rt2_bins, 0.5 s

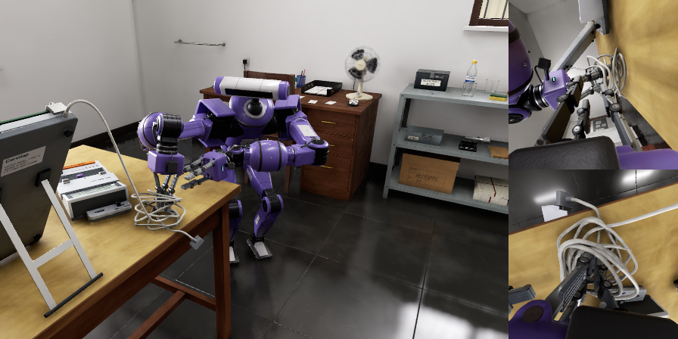R 759 -464 811, 18 -18 -97, 27 -94 23, 6. L 680 -376 848, 58 -81 -4, 2 6 -100, 30. Camera 1815 -474 1376, -88 26 -40, 28 96 1

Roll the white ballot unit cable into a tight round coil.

0 125 131 145 128 128 128 239 128 128 128 128 128 128 196
